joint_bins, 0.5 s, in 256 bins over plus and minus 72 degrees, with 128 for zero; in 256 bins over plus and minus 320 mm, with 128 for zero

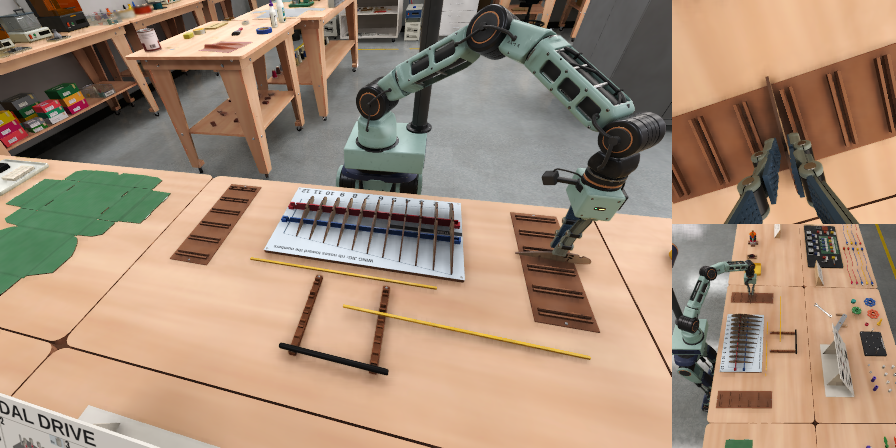R joints -69 52 -32 67 26 69 131, 407 491 45, -1 0 -100, -100 5 1, 13. Torso joints 411. Base. Camera 1010 140 611, -70 -23 -68, -25 97 -7

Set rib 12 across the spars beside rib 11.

128 130 129 130 129 124 128 0 128 128 128 128
